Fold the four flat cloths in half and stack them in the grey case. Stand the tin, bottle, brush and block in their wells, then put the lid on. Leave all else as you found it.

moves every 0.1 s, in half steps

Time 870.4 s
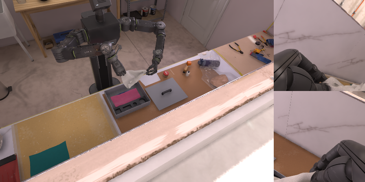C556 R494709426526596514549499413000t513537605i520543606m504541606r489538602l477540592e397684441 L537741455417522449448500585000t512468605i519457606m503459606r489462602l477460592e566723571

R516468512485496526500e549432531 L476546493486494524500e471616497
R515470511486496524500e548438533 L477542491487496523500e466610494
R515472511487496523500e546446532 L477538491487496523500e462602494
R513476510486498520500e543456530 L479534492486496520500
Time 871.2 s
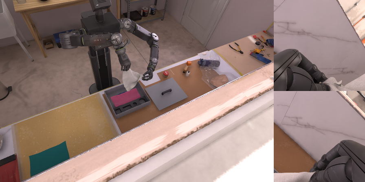C556 R499701429502600501552500415000t513537605i520543606m504541606r489538602l477540592e410668451 L531752452417496445444500583000t512468605i519458606m503459606r489462602l477460592e555753570

R506488506495498509500e523478520 L486516496495498509500e467548493
R504492505496498507500e518482517 L489512498496498507500
hold
hold
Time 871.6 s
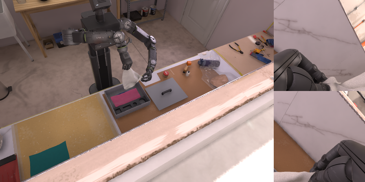C556 R500700430497600498553500415000t513537605i520543606m504541606r489538602l477540592e413665454 L530754452418491444444499583000t512468605i519458606m503459606r489462602l477460592e551759570

hold
hold
hold
L497498501
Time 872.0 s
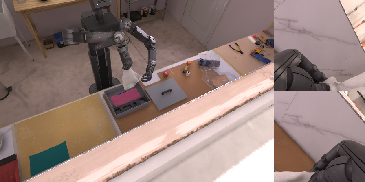C556 R500700430497600498553500415000t513537605i520543606m504541606r489538602l477540592e413664454 L530754452418491444444499583000t512468605i519458606m503459606r489462602l477460592e550759570

R493498500 L496498500
L494496499
hold
hold
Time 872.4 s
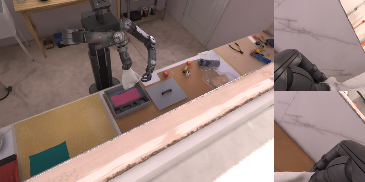C556 R500700430497600498553500415000t513537605i520543606m504541606r489538602l477540592e413664454 L530754451418491444444499583000t512468605i519458606m503459606r489462602l477460592e551759570

hold
hold
hold
hold
R496498502498502499500 L498500496498500499500
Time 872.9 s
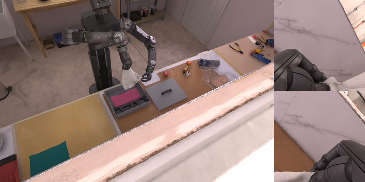C556 R500700430497600498553500415000t513537605i520543606m504541606r489538602l477540592e412664454 L530754451418491444444499583000t512468605i519458606m503459606r489462602l477460592e551759570

Re502490508 L499500490
R495498504498504499500 L501502482497502501500
R496498507498506499500e504482516 L502504476498502503500e485520470
R497498510498510499500e505480519 L504506470498502503500e478528462
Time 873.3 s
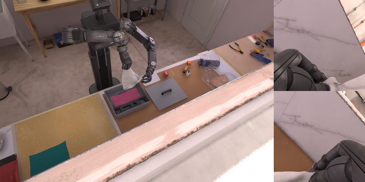C556 R500700430497600497551499414000t513537605i520543606m504541606r489538602l477540592e412662456 L530755448417489445444500583000t512468605i519458606m503459606r489462602l477460592e549761567

R497496510497510498500e506478522 L505506464497502505500e472530456
R498494511497512498500e508478523 L502508460495502504500
R496494511497512498500e508478523 L500508456495502504500
R497496512497514498500e509478524 L496506456495502504500
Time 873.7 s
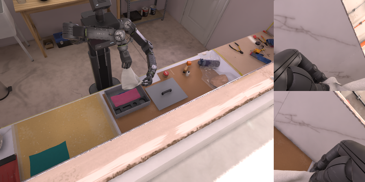C556 R500699431498600496546497411000t513537605i520543606m504541606r489538602l477540592e413659459 L531756442417486446445501584000t512468605i519458606m503459606r489462602l477460592e545765559

R496496514495514497500e511478525 L493504457497502505500
R496496514494514499500e512478528 L490502457497502505500
R498494515494514499500e513480529 L486502460497502505500
R498494515494514499500e515484525 L484500460497502505500e469514450
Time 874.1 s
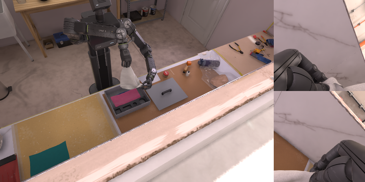C556 R500699434499600492538494408000t513537605i520543606m504541606r489538602l477540592e415655464 L530757434416482448447501585000t512468605i519458606m503459606r489462602l477460592e541767551

R498496515496514500500e516488521 L478500462497504505500
R498496515496514500500 L473498459
R498496515496514500500 L468500459498504503500
R500496516494514499500 L466500459498502503500
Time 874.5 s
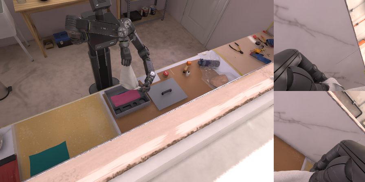C556 R500698436498599490530491405000t513537605i520543606m504540606r489538602l477540592e417652467 L526757427416479450449501586000t512468605i519458606m503459606r489462602l477460592e536769543

R499496518494514499500 L464498463498502503500
R500496516493514500500 L462498466498504503500
R500496516495514501500e522488526 L461498468498504503500
R501498514495514501500e523486532 L459498471498504503500
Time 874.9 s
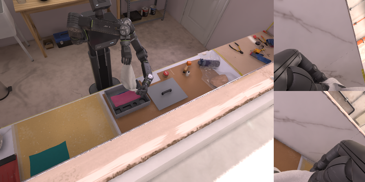C556 R501698438497599487522488403000t513537605i520543606m504540606r489538602l477540592e419651471 L520757421415477453451501587000t512467605i519458606m503458606r489462602l477460592e532769536

R501496514496514500500e522484534 L457500475498504503500
R501496514496514500500e522490529 L456502479498504503500
R503496515496514500500 L455500481498504503500
R502498513495512501500 L456500484499504502500
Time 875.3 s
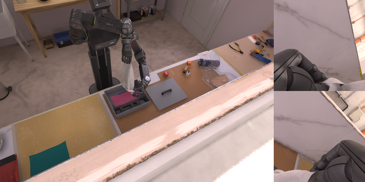C556 R501698440496599485516485402000t513537605i520543606m504540606r489538602l477540592e423648476 L514757418415474455453501588000t512467605i519458606m503458606r489462602l477460592e527770532

R502498513495512501500 L458500485499504502500
R501498510496510500500 L465502489499504502500
R501498510497508501500 L467500493
R500498507497508501500 L474500497
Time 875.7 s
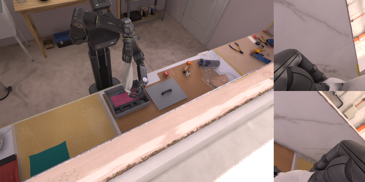C556 R502698441495598482509483402000t513537605i520543606m504540606r489538602l477540592e425648479 L507757416414473457455501589000t512467605i519458606m503458606r489462602l477460592e524770529

Re513498514 L479500497500502500500
L487500499
R498498503
hold
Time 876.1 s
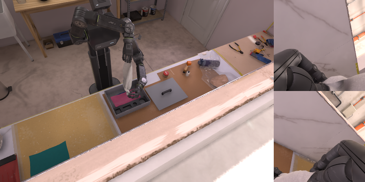C556 R502697442494598482507482402000t513537605i520543606m504540606r489538602l477540592e427648481 L505758415414473457456501590000t512467605i519458606m503458606r489462602l477460592e523770529

hold
hold
hold
hold
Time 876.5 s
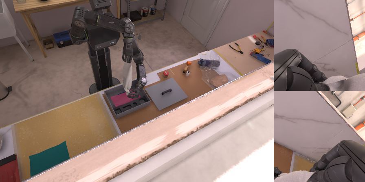C556 R502697442494598482508482402000t513537605i520543606m504540606r489538602l477540592e427648481 L505758415414473457456501590000t512467605i519458606m503458606r489462602l477460592e523770529

hold
hold
hold
hold
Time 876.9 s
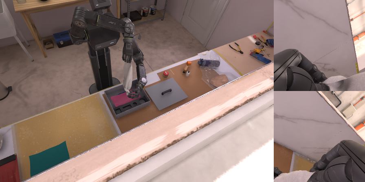C556 R502697442494598482508482402000t513537605i520543606m504540606r489538602l477540592e427648481 L505758415414473457456501590000t512467605i519458606m503458606r489462602l477460592e523770529

hold
hold
hold
hold
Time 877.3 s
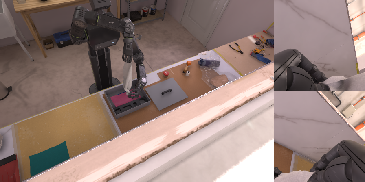C556 R502697442494598482508482402000t513537605i520543606m504540606r489538602l477540592e427648481 L505758415414473457456501590000t512467605i519458606m503458606r489462602l477460592e523770529

hold
hold
hold
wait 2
L497498501501500503500t502489496i498505498m501501499r500497500l499498500
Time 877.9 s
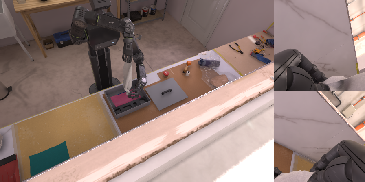C556 R502697442494598482508482402000t513537605i520543606m504540606r489538602l477540592e427648481 L505758415414473457456501590000t512467605i519458606m503458606r489462602l477460592e523770529

Lt501501499i499494500m500491500r499491500l496489501
Lt501513500i500484501m500484500r498479501l498478501
Lt501516499i500481500m500482500r500480500l501479500
Lt501514500i500484499
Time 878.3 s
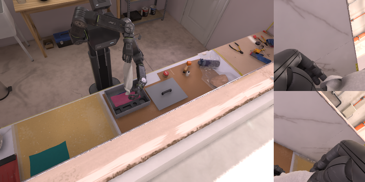C556 R502697442494598482508482402000t513537605i520543606m504540606r489538602l477540592e427648481 L505758415414472457456500590021t512477605i518446607m503444606r488444603l475440593e523770528

Lr502493499l502495498
Lt500502500
Li500500499
Ll500499500
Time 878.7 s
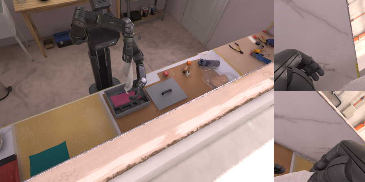C556 R502697442494598482508482402000t513537605i520543606m504540606r489538602l477540592e427648481 L505758415414472457456500590034t513484605i518437606m503438606r490437602l477436591e523770528

hold
L501500505
L505500507
L510502510
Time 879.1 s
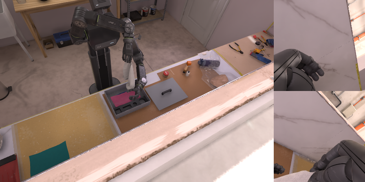C556 R502697442494598482508482402000t513537605i520543606m504540606r489538602l477540592e427648481 L506758416414472457456500590034t513484605i518438605m503438606r490437602l477435592e523771529

L516502512
L522504515
L524504518
L527506520
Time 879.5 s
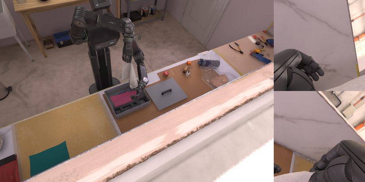C556 R502697442494598482508482402000t513537605i520543606m504540606r489538602l477540592e427648481 L509758418414472457456500590034t513484605i518438605m503438606r490437602l477435592e524771531

L527506520
L524504518
L517502514
L510500510
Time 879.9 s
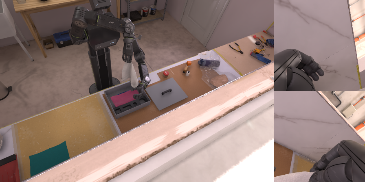C556 R502697442494598482508482402000t513537605i520543606m504540606r489538602l477540592e427648481 L513759420414472457456500590034t513484605i518438605m503438606r490437602l477435592e526771533

hold
hold
hold
hold
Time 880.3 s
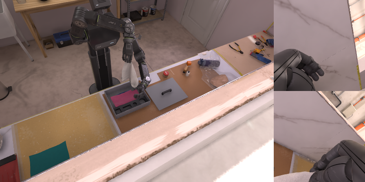C556 R502697442494598482508482402000t513537605i520543606m504540606r489538602l477540592e427648481 L514760421414472457456500590034t513484605i518438605m503438606r490437602l477435592e526771533

hold
hold
hold
hold
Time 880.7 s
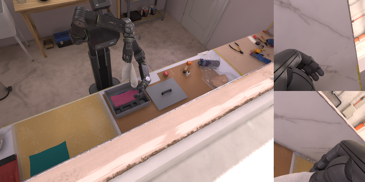C556 R502697442494598482508482402000t513537605i520543606m504540606r489538602l477540592e427648481 L514760421414472457456500590034t513484605i518438605m503438606r490437602l477435592e526771533

hold
hold
hold
hold
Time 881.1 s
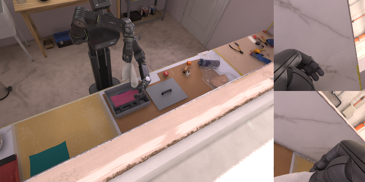C556 R502697442494598482508482402000t513537605i520543606m504540606r489538602l477540592e427648481 L514760421414472457456500590034t513484605i518438605m503438606r490437602l477435592e526771533

hold
hold
hold
hold
